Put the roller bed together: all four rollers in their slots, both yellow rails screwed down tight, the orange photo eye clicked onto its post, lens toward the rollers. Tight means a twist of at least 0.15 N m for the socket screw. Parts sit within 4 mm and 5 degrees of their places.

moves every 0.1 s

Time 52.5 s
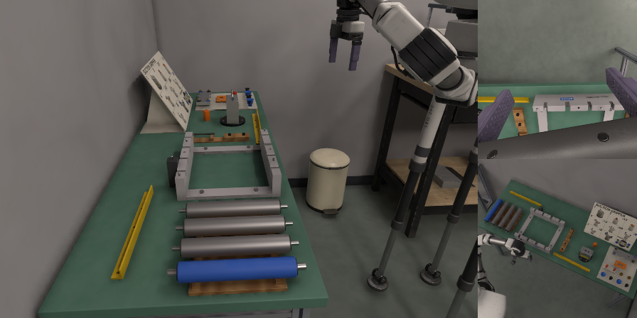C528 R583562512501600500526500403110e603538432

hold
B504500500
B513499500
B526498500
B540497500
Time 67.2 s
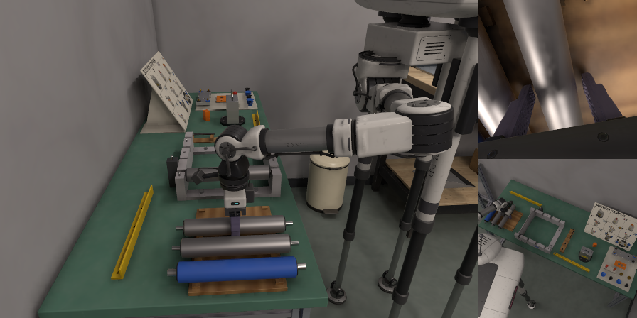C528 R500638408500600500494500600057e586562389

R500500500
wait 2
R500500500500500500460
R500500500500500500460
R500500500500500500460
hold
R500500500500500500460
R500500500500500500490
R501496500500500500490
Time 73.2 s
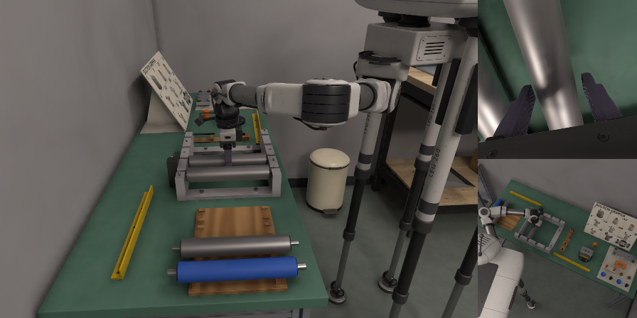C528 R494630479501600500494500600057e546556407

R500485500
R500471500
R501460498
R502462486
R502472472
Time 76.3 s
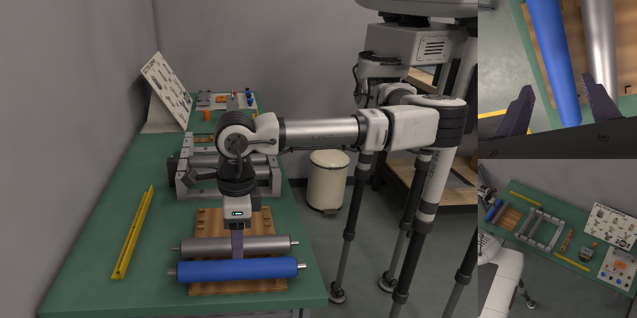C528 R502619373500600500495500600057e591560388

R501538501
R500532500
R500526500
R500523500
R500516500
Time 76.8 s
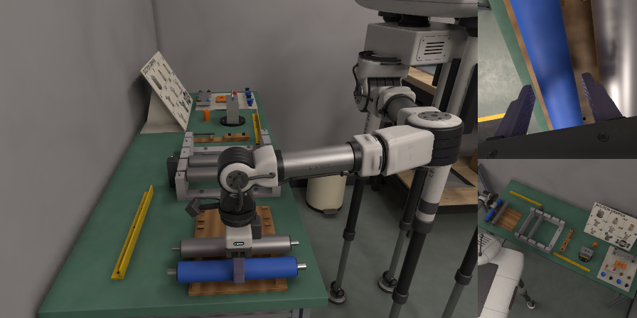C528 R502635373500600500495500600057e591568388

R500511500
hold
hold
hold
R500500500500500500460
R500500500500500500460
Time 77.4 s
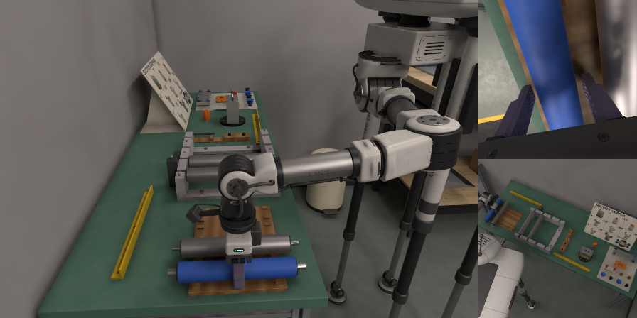C528 R502638373500600500495500600057e591569388

R500500500500500500460
R500500500500500500460
R500500500500500500490
R500500500500500500490
R500499500500500500490
R500493500
R500485500
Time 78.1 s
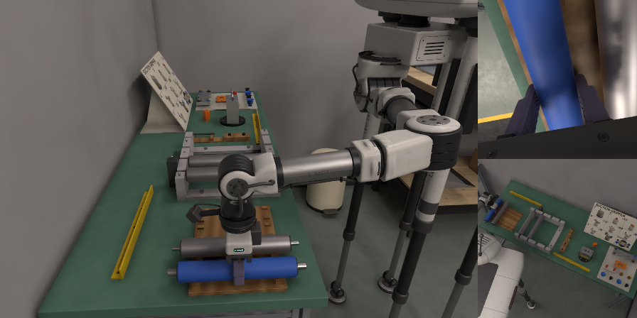C528 R502637373500600500494500600042e591569388

R500469500
R500457501
R500447502
R500449506
R499458516
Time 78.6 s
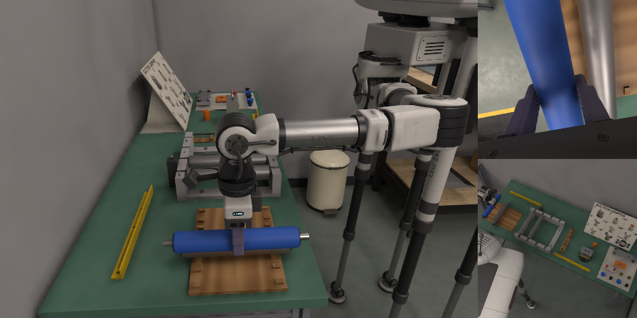C528 R502616375500600500494500600042e591559388

R498470528
R497482541
R496490551
R497495557
R497496558
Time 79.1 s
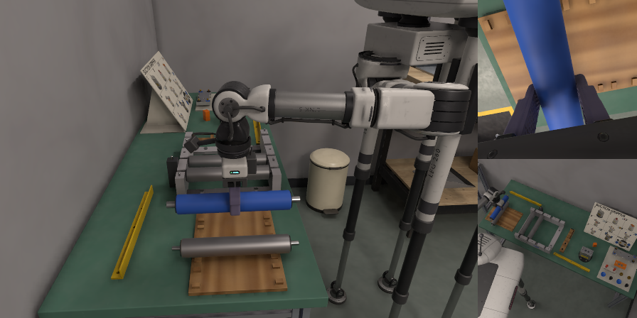C528 R500610398500600500494500600042e590553390

R496496559e488498502
R496496559e483498503
R496497558e481496504
R496497558
R496496558
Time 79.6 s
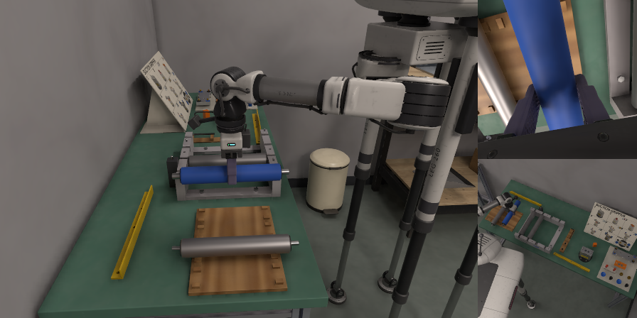C528 R498610427500600500494500600042e582551391

R497496558
R497496558
R496496558
R496496558
R496496558
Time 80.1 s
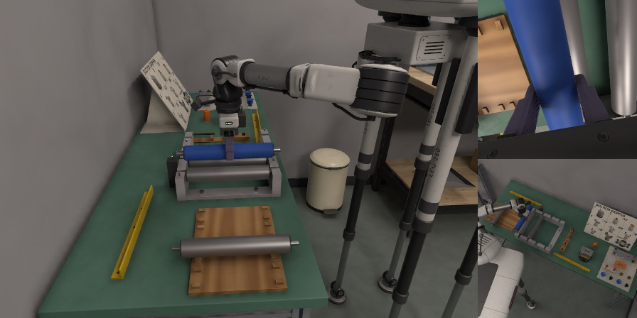C528 R496609456501600500494500600042e567547397

R497496558
R497496558
R497496558
R496496558
R496496556
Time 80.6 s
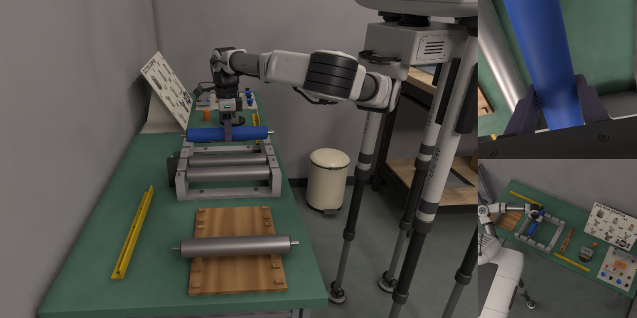C528 R494609485501600500494501600042e547543410

R496496551
R497496538501500501500
R499496525
R500496511e493503507
Re497504502
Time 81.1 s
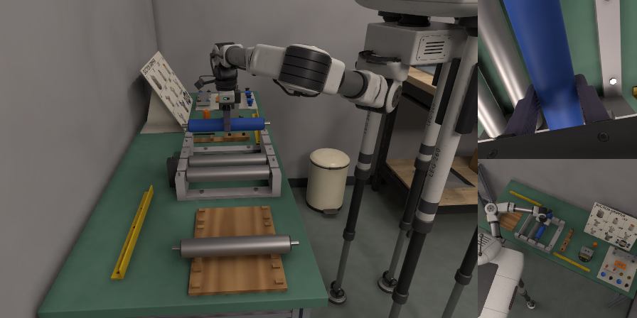C528 R492608499500600500494500600042e537542421

hold
hold
hold
R500503500
R500510500
R501522500
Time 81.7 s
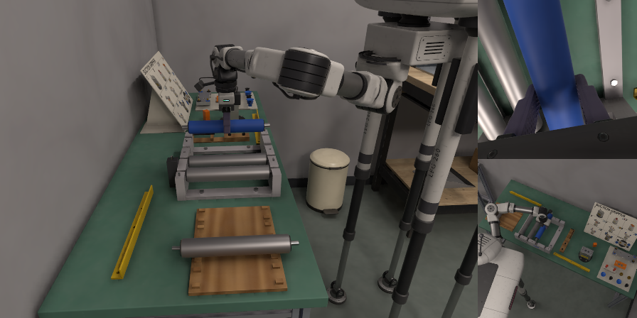C528 R492610499500600500494500600042e536544420

R501529500
R501530500
R501524500
R501519500
R501516500
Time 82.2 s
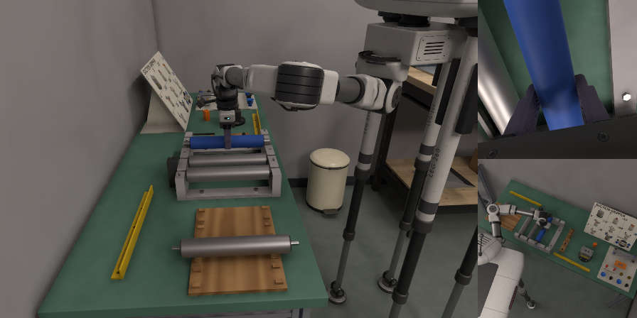C528 R493624499500600500494500600042e534551420

R500515500
R500513500
R500507500
hold
hold
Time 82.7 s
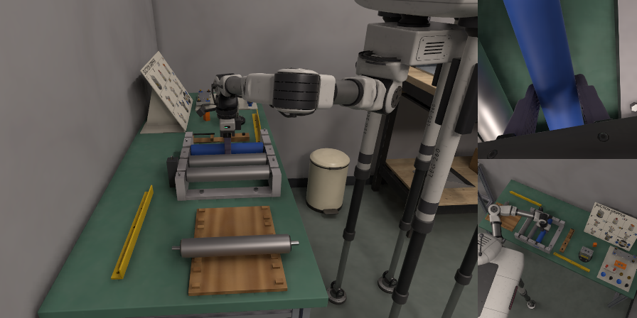C528 R493631499500600500494500600042e533553420

hold
R500500500500500500515
hold
hold
hold
R501500499
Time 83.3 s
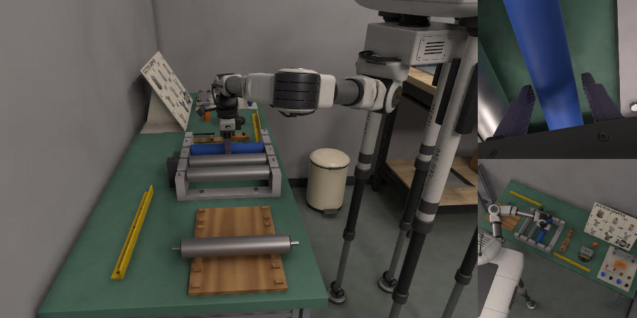C528 R493631499500600500494500600057e533553420

R501494499
R500486500
R500473501
R500464499
R501463490
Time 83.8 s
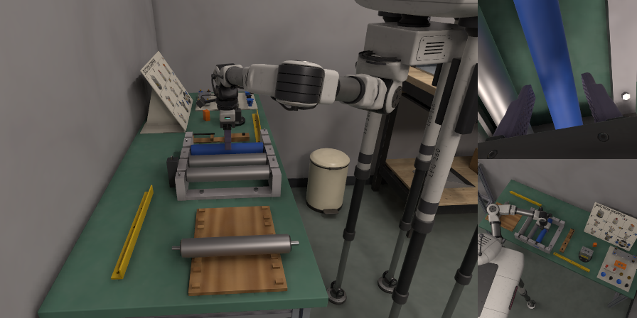C528 R493621499500600500494500600057e535549420

R501469480
R502482464
R503493452
R504500444
R504501443
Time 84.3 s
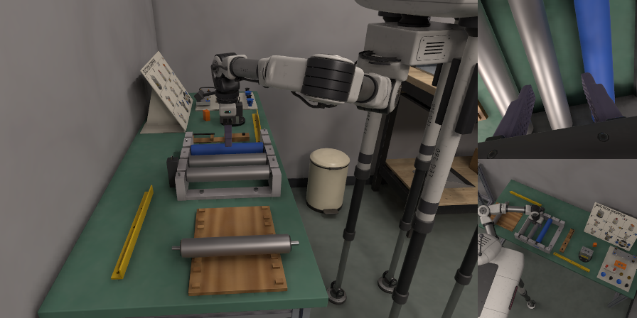C528 R494613481500600501494499600057e548545409

R503501443
R503500444499500500500
R503500444
R504500444
R504501443
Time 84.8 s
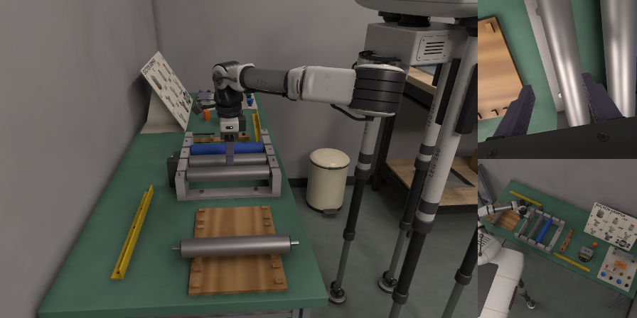C528 R496613452500600500494500600057e567548397

R504500443e532509486
R503500443
R503500444
R503501444
R504500444499500499500
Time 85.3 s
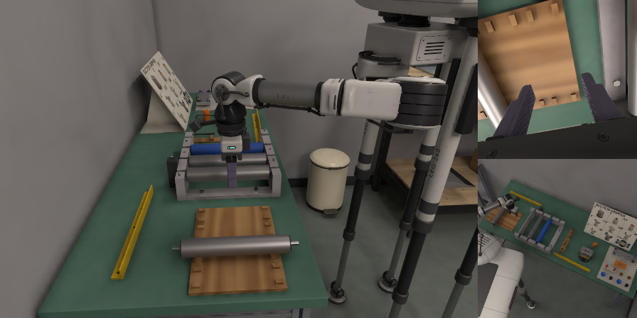C528 R498613424500600501494499600057e582551391

R503500443
R503500444
R503500446
R504500451
R503500463
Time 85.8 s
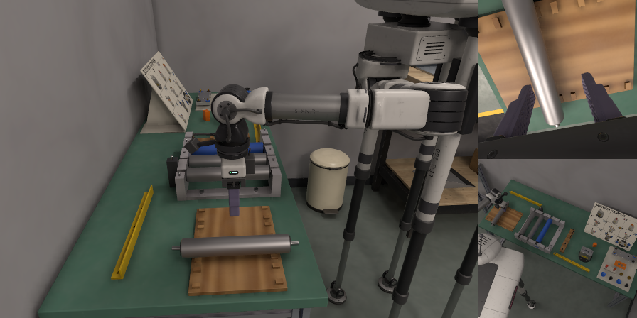C528 R500613397501600500495500600057e590553390

R501500476
R500500488
hold
hold
hold
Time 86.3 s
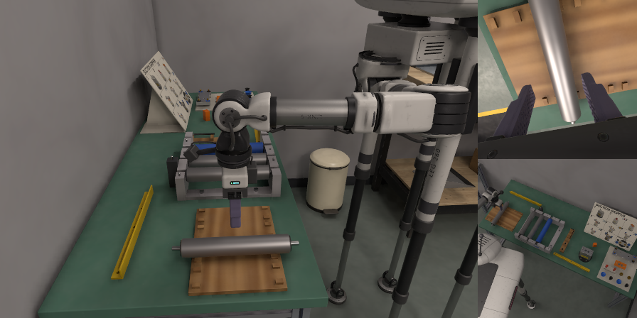C528 R501613390500600500494500600057e591554389

hold
hold
R500507501
R500515501
R501529501
R502538500
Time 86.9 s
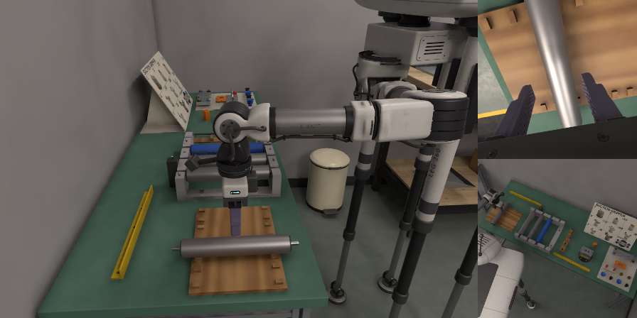C528 R501621391501600500495500600057e591557389

R502539500
R501532500
R500526500
R500522501
R500517500
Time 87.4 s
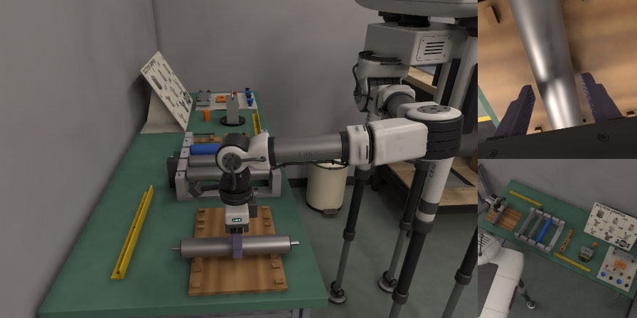C528 R501636391501600500494500600057e590564388

R500511500
hold
R500502500
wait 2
R500500500500500500460
R500500500500500500460
R500500500500500500460
hold
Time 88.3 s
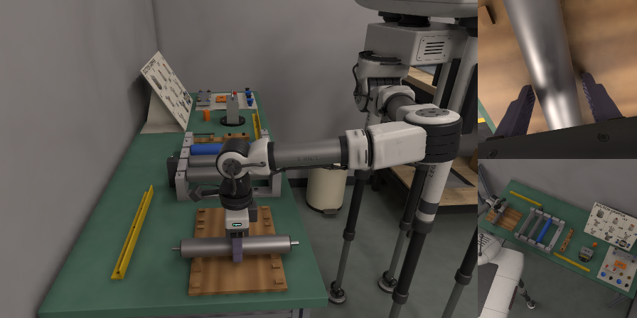C528 R501638391501600500494500600057e590566388

hold
R500500500500500500460
R500500500500500500490
R500500500500500500490
R500496500500500500490
R500490500
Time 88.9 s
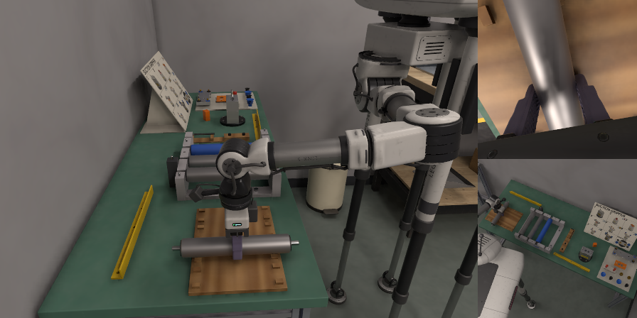C528 R501637391501600500494500600042e590566388

R500477500
R500463500
R500451501
R500449504
R499455512e500482503
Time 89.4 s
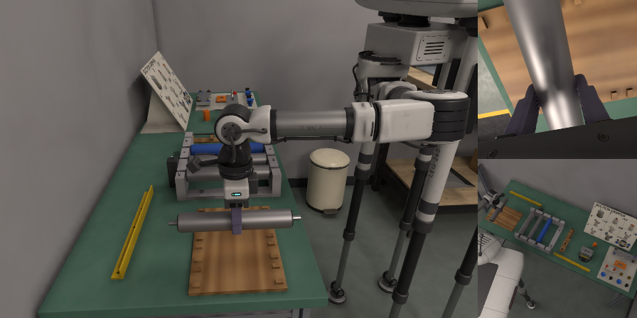C528 R501618392500600500494500600042e591557389

R499466523e498486503
R497478536
R496488548
R496494556
R496497558
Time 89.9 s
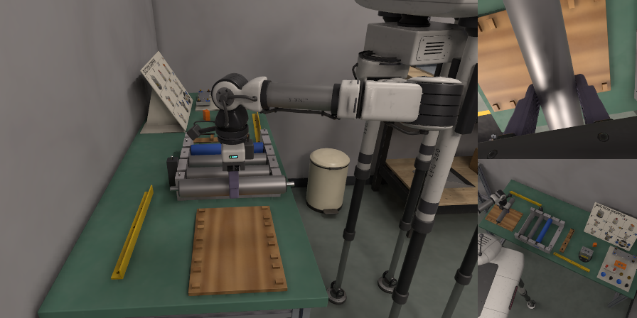C528 R500610413501600499494501600042e587551391

R496497559
R496498559
R497497559
R497497559
R496497559
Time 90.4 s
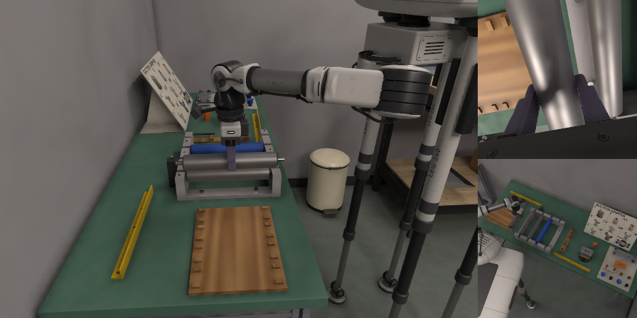C528 R497610443501600499494501600042e575547394

R496498559
R496497558
R496497558
R496497559
R496498559
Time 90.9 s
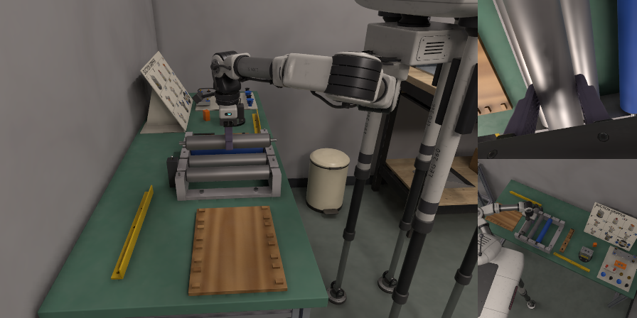C528 R495609472501600499494501600042e556543404

R496497559
R496497559e462498531
R497496559
R496497559501501501500
R496497557e463513537
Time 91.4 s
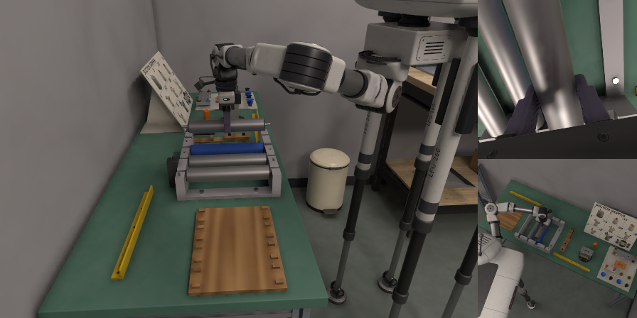C528 R492609501500600499495501600042e537541421

R496497555501500500500e465517537
R497497546
R498497533
R500497519
R500498507
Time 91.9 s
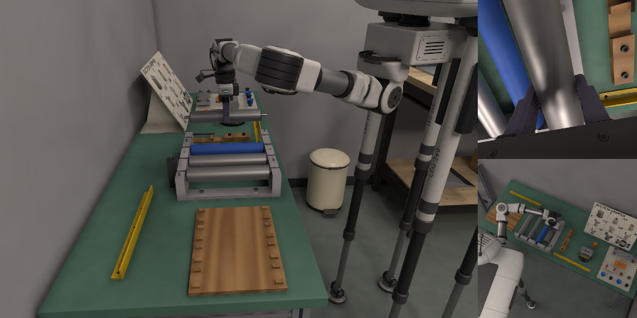C528 R491608519501600500495500600042e525546436

hold
hold
hold
R500504500
R501511500
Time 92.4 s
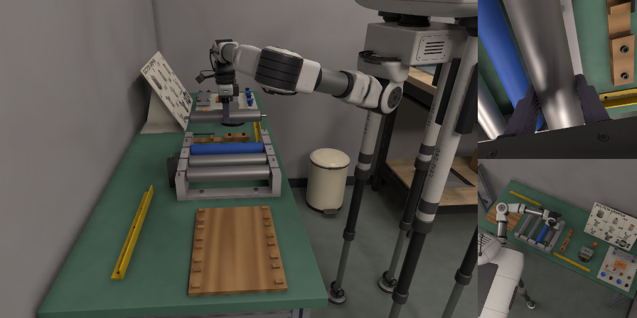C528 R491609519501600500495500600042e525546436

R501522500
R501530500500500501500
R501531500
R501526500
R500520499
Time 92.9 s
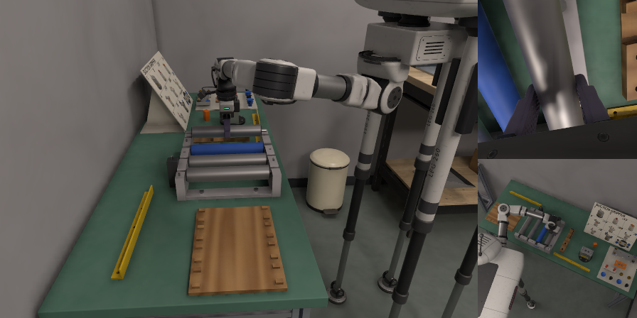C528 R492624519500600500495500600042e523552436

R500517500
R500516500
R501514500
R500509500
R500502500
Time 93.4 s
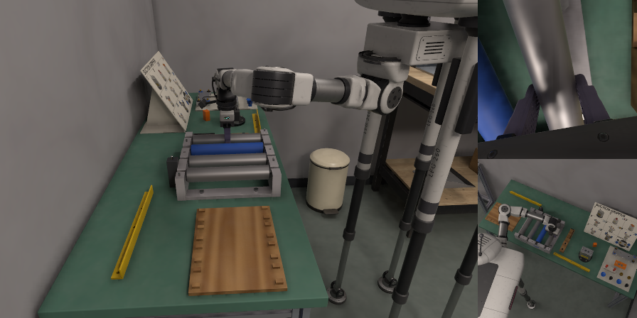C528 R492631519500600500495500600042e522556436

hold
hold
R500500500500500500515
hold
hold
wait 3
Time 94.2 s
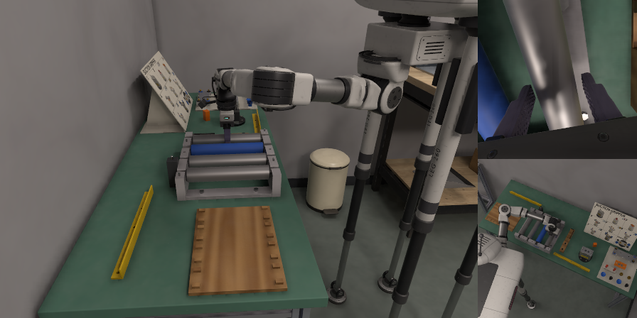C528 R492631519500600500495500600057e522556436

R500497500
R500490500
R500478500
R500465500
R504462505500504500500
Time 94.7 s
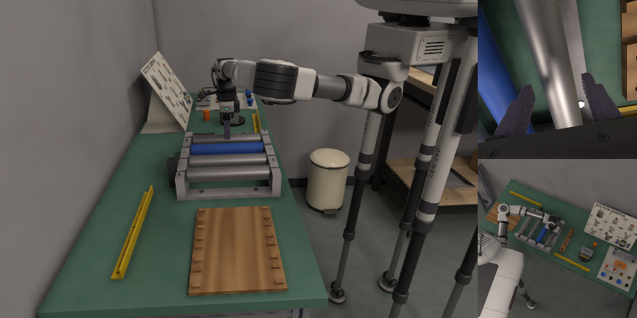C528 R492621519500600500495500600057e523552436

R509468515500512500500
R516483529500523500500
R522498541500532500500
R527508548500538500500
R529510551500540500500e482513541
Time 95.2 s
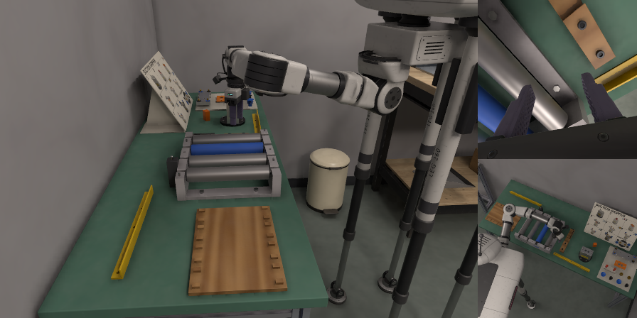C528 R501616537500600500542500591057e519550446

R529510551500540500500e483515545
R529510551500540500500
R529510550500540500500
R529510550500540500500
R527509550500539500500
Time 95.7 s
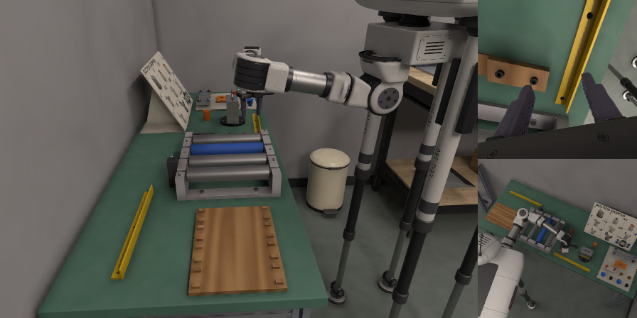C528 R515621562500600499591500542057e512556470

R527509548501538500500
R522507540501532500500
R516505528501522500500
R509503516500512500500
R504501507500505500500
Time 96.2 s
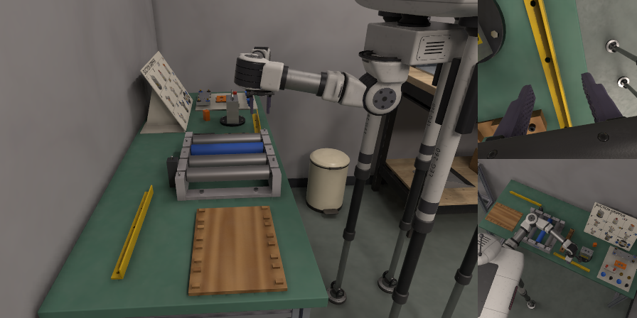C528 R524624577500600500600500502057e512559488

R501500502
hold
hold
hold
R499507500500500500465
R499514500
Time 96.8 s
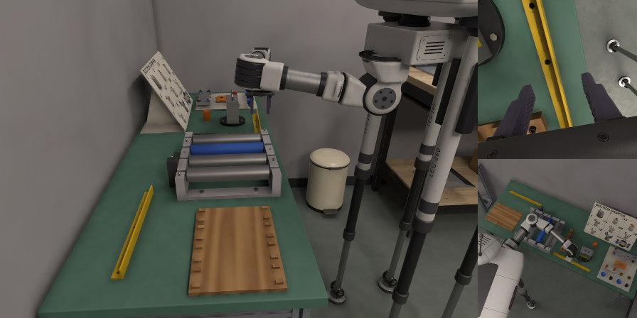C528 R524626578500600500600500502057e512560489

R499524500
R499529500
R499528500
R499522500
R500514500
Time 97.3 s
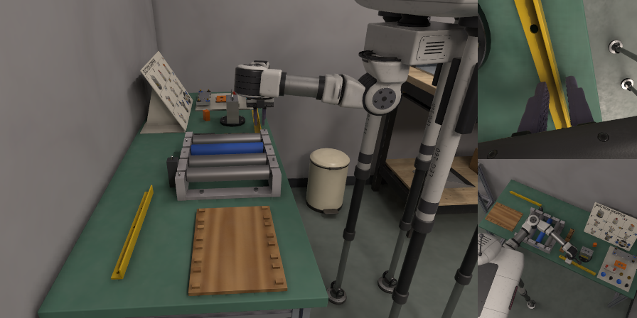C528 R523638578500600499600500502022e511566489

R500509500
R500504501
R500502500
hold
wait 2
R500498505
